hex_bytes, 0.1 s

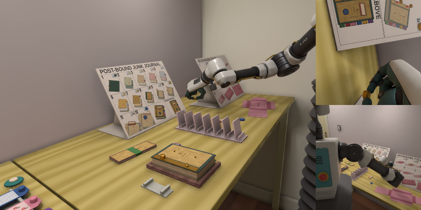R 183 266 1113, 11 83 54, -98 0 20, 2, tips 18 34 106, 18 57 107, 7 45 63, -10 43 56, -22 42 51. Base. Camera 1092, -1 25 97, 100 5 0

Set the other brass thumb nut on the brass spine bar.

8548057387C886E774FFF800800800800800800800800800800800800800800800800800800
